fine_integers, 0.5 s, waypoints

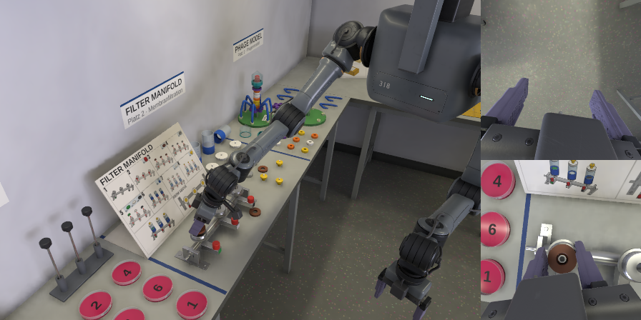R 695 -270 112, 27 -34 -90, -78 -63 0, 43. L 438 275 61, 0 0 -100, 0 -100 0, 94. Base. Camera 1116 437 904, -54 -63 -56, -76 65 0
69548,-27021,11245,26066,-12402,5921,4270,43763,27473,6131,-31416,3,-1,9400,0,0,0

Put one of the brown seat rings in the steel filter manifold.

69545,-27068,10417,26063,-12402,5918,3147,43766,27473,6135,-31416,2,-1,9400,7,-4,3
